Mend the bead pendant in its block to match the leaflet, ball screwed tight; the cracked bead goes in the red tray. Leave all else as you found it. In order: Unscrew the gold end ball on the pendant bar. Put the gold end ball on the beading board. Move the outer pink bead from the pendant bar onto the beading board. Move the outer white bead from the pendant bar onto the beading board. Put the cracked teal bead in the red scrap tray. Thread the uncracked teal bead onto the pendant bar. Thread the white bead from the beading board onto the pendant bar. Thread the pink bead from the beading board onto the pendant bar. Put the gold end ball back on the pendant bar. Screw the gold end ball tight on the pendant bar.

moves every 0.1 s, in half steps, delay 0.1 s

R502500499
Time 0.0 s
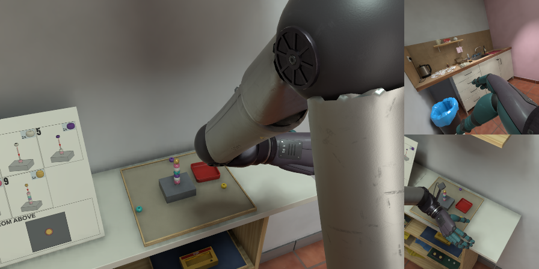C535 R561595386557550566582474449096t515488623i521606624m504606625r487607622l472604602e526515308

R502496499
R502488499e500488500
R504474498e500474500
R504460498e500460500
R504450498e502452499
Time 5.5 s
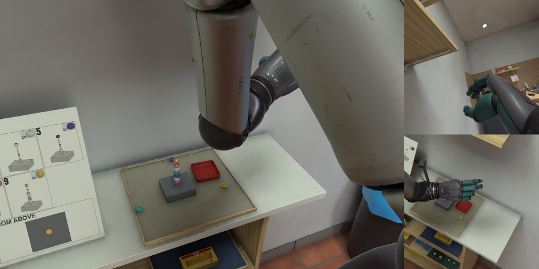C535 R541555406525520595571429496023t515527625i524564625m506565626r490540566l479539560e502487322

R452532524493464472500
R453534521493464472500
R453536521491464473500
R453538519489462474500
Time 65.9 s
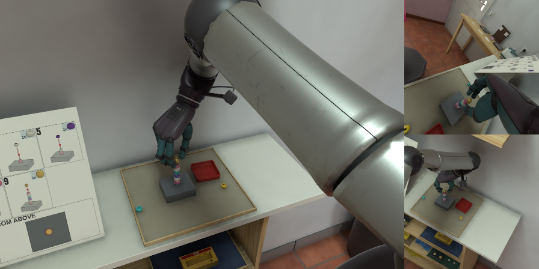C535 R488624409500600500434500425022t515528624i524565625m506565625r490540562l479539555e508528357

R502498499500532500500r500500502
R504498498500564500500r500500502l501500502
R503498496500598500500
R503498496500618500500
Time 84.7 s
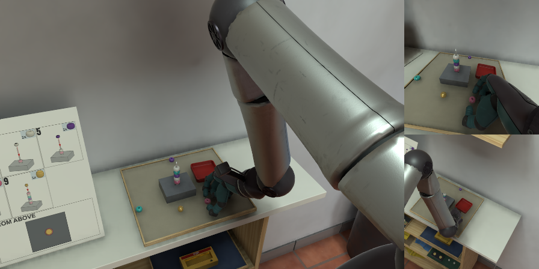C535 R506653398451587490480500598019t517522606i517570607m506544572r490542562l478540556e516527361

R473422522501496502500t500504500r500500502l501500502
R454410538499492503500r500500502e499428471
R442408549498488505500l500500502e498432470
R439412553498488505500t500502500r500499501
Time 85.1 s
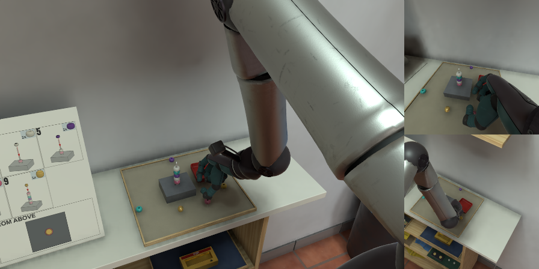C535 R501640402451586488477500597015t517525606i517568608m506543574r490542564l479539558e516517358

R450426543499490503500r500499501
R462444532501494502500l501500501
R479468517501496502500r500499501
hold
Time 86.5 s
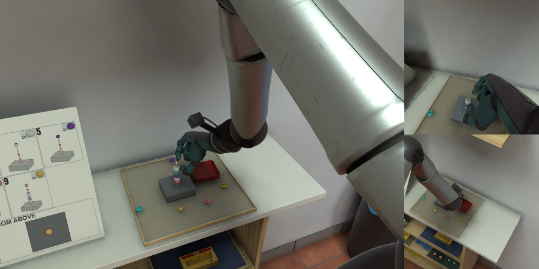C535 R489632409449585485471500596014t517527606i517568608m506543574r490540566l479539560e515511354

R494514496
Ri501495500
R499502498i500495500
Ri500495500
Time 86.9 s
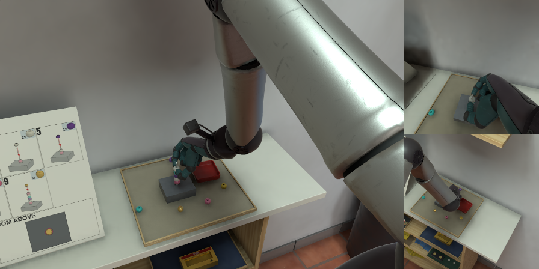C535 R487635409450585485471500596007t518531606i518563608m506543574r490540566l479539560e513514355

Rt500501500i501495500
Rt500498499i500499499
Rt500501498i500498498m500500499r500500499l500500499
R502496499t500504498i500496497m500500497r500500497l500500497
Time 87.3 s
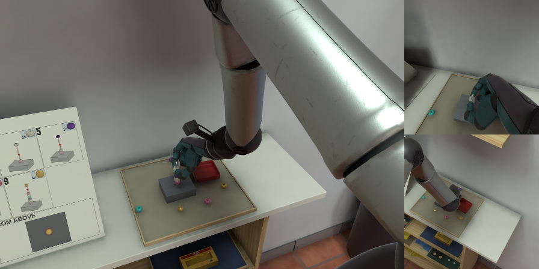C535 R487635409449585485471500596005t518531606i518559609m506543574r490540566l479539560e513514355

R502486499t500504499i501496498
R502472499i501495498m500500497r500500497
R502458499t500503499m500500497r500500497l501500498
R501452497m500500497l501501498
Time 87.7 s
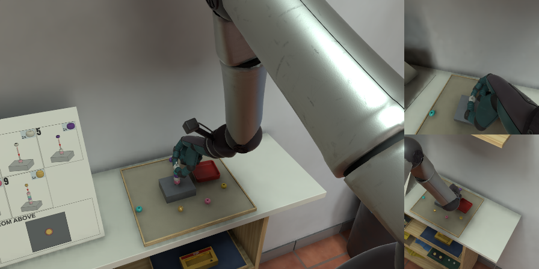C535 R487634409449585485471499596003t518533606i518559607m506543571r490540563l479540557e514512354

R501462497m500500497r500500497l501501498
Rm500500497r500500497l500500498
hold
Rm500500497r500501497l500500498
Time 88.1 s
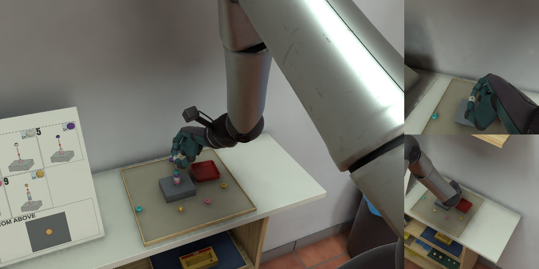C535 R487627409449585485471499596003t518533606i518559608m507543567r490540560l479540554e515507352

hold
R504496498
R515488495500502500500m500501498r499501499l500501499
R532484488
R553508480499504498500e504502504
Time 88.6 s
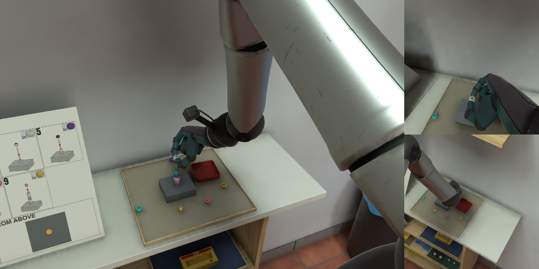C535 R487627408450585485471500596003t518533606i518559608m507544564r490541557l479541552e515506352

R570542474501506497500i501495498r500502499l500501499
R581572469500508496500
R585580469501508497500
R587580468501508497500
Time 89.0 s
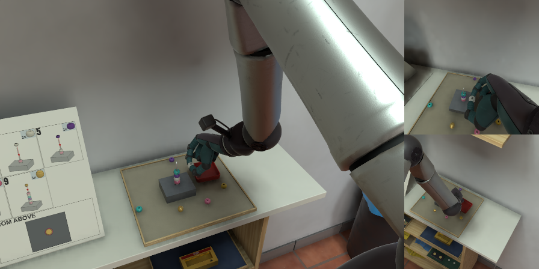C535 R498632405450586487474500597003t518533606i519559608m507545563r490543556l478542551e516509354

R582578468501506497500
R562574476501506497500
R539564485501504497500
R516548492
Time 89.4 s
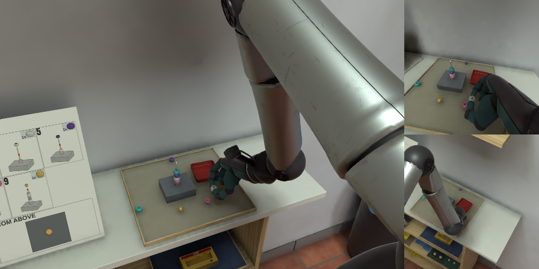C535 R512646400451587489478500598003t518533606i519559608m507545563r490543556l478542551e520521361

R507530496i500496499
R501516497t500501500i500499500
Rt500499500i500501500
R501502497t500496501i500503499
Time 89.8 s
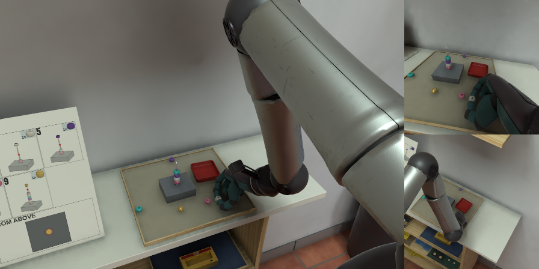C535 R514652399452587490479500598003t518533606i518559609m507545563r490543556l478542551e521527363

Rt500494501i500505499
R502500499t499492500i499508499m500499505r500498504l500498504
Ri499505500m500498507l500499503
Rt499495500m500498507r500498507l501498506
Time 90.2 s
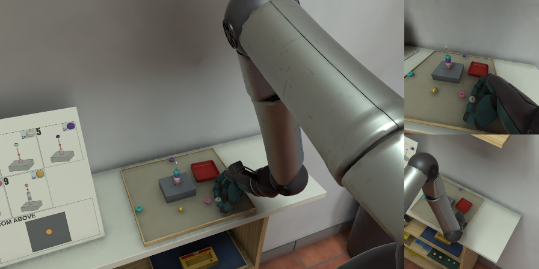C535 R514653399452587490479500598011t518528607i518565608m507544564r490543557l478542552e521527363

R499494498m500500506r500500504l500500503
R496472500m500501505r500500504l500500503e490476489
R486444507t500501500i500499500r500500504l500499503e488454481
R460422522499496503500t500504499i500497499m500501500r500499501l501499501e486432471
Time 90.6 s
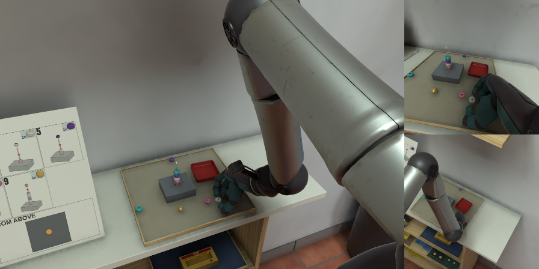C535 R513652399452587490479500598017t517523606i517567608m507543572r490541563l478540557e521526363

R434412537500492504500t500503500i500501500m500500501r500499502l501499502e486428467
R418412545498488505500i500501500e485434465
R417416548498488505500r500500501
R428430540
